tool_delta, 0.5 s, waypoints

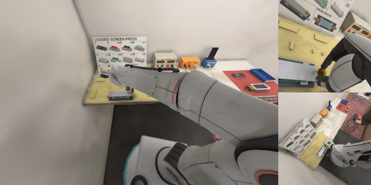R -51 507 434, 0 100 0, 33 0 94, 9, tips 22 45 176, 22 88 178, 10 64 89, -15 61 79, -31 59 72. Base. Camera 588, 0 78 63, 100 0 0

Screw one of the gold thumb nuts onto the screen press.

R492497500500500500491t501508498i501493498m500500500r500500500l501500501 B500500500
